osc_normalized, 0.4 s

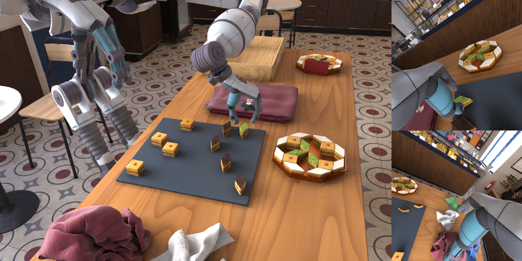R 573 -391 406, 0 0 -100, 100 0 0, 119, tips 21 -14 152, 30 130 154, 6 130 155. L 651 87 71, 1 0 -100, -76 -65 -1, 22, tips 21 -29 153, 22 -88 155, 8 -55 93. Base. Camera 1122 -764 652, -53 65 -54, 79 61 -5

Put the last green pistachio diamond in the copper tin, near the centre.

[0.000, 0.000, 0.000, 0.000, 0.000, 0.000, -1.00, 0.000, 0.000, 0.000, 0.000, 0.000, 0.000, 0.000, 0.000, 0.000, -0.014, -0.002, -0.160, 0.000, 0.000, 0.015, 0.63, 0.000, 0.000, 0.000, 0.001, 0.007, 0.000, 0.000, 0.000, 0.000, 0.000, 0.000, 0.000]
